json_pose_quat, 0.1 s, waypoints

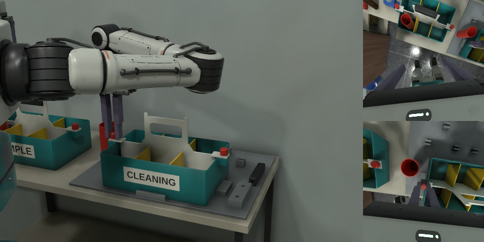R 383 -307 961, 0 0 -100, -44 -90 0, 19. L 369 -5 1147, 0 0 -100, 0 -100 0, 128. Base. Camera -713 -421 1376, 94 -6 -33, -7 -100 -2
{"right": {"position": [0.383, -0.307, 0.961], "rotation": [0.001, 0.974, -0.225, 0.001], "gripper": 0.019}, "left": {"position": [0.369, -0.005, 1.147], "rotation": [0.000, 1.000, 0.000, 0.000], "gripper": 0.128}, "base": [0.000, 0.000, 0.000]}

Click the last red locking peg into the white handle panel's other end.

{"right": {"position": [0.383, -0.307, 0.962], "rotation": [0.001, 0.974, -0.225, 0.000], "gripper": 0.033}, "base": [0.001, 0.000, 0.000]}
